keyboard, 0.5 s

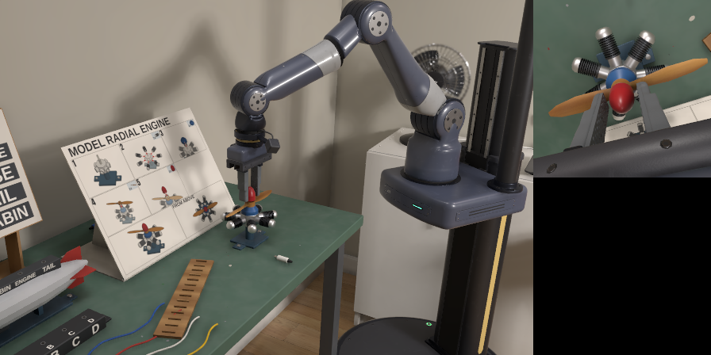R -31 503 1235, 0 100 0, -58 0 -82, 34. Base. Camera 625, 1 35 94, 100 -2 0

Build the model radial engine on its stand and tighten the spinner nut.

> r1 q45 x16
